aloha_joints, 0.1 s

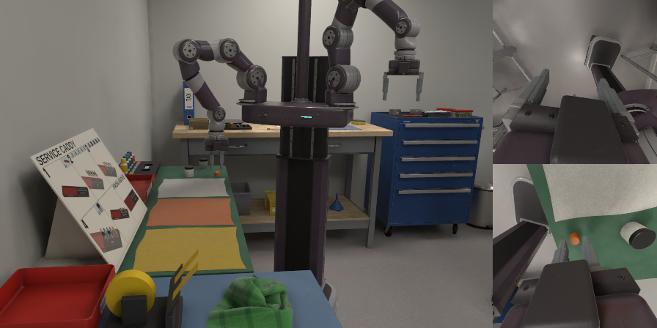R joints 44 48 32 134 0 -34 -71, 176 -300 42, 0 0 -100, 46 -89 0, 29. L joints 56 -14 24 118 0 52 -57, 201 403 355, 0 1 -100, -1 -100 -1, 94. Torso joints 838. Base. Camera 1664 392 431, -91 -34 -22, -35 94 1
[0.985, -0.253, 0.417, 2.063, -0.007, 0.910, -0.990, 1.00, 0.766, 0.842, 0.553, 2.333, -0.005, -0.586, -1.244, 0.31, 0.838, 0.000, 0.000, 0.000]

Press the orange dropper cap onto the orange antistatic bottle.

[0.985, -0.252, 0.417, 2.062, -0.007, 0.910, -0.990, 1.00, 0.768, 0.858, 0.559, 2.315, -0.007, -0.592, -1.245, 0.31, 0.838, 0.000, 0.000, 0.000]
